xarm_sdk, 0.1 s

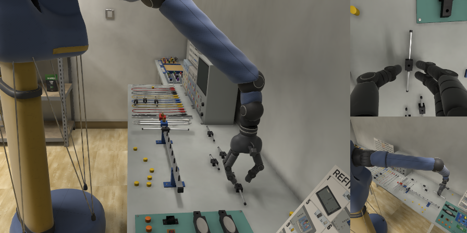R 289 -1047 60, -1 0 -100, -76 65 1, 33, tips 0 -28 176, 15 27 178, -15 27 179. Base. Camera -588 -1599 676, 64 67 -37, 74 -67 6
arm.set_servo_cartesian([289.0, -1046.8, 59.7, 179.6, -0.1, -130.7])
arm.set_gripper_position(183)
arm.move_thumb(0.0, -28.3, 176.0)
arm.move_index(15.2, 27.0, 178.3)
arm.move_middle(-15.2, 26.9, 178.6)
base.move(0.0, 0.0, 0.0)

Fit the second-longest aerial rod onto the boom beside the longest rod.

arm.set_servo_cartesian([289.6, -1047.1, 58.0, 179.5, 0.0, -130.6])
arm.set_gripper_position(185)
arm.move_thumb(0.0, -28.0, 176.1)
arm.move_index(15.2, 27.1, 178.3)
arm.move_middle(-15.2, 26.8, 178.7)
